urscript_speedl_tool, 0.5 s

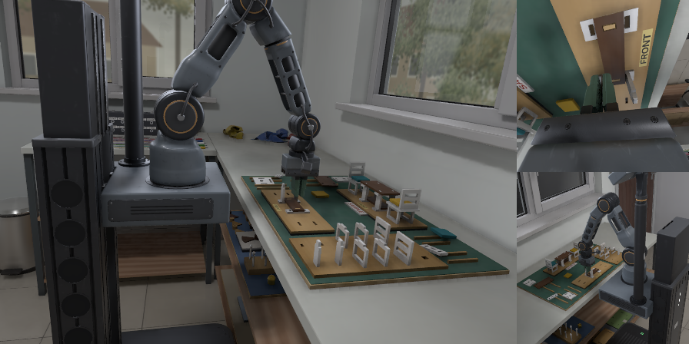R 132 311 985, 0 100 0, -98 0 -21, 5. Base. Camera 372, 2 26 97, 100 -6 0

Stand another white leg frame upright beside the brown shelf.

speedl(in_tool([0.000, 0.000, -0.010, 0.00, 0.00, 0.00]), a=5)
rq_move(201)
set_base([0.000, 0.000, 0.000])
